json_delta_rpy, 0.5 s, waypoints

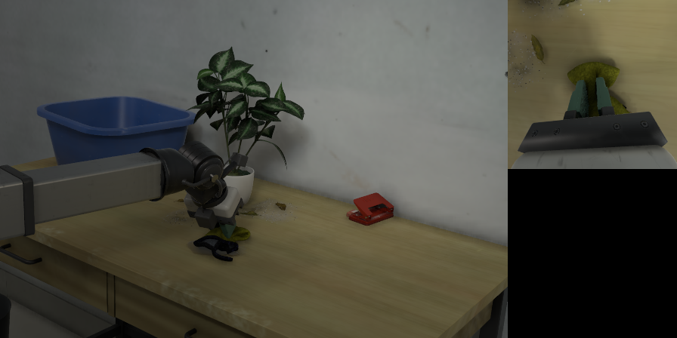R 574 -805 28, 48 -30 -82, -51 -86 1, 16. Camera -747 -693 539, 95 -12 -28, -11 -99 4

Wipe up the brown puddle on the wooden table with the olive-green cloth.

{"arm": {"position": {"x": 19.9, "y": 56.2, "z": -2.2}, "rotation": {"roll": 0.4, "pitch": -0.1, "yaw": 0.2}, "grip": 0.09}}
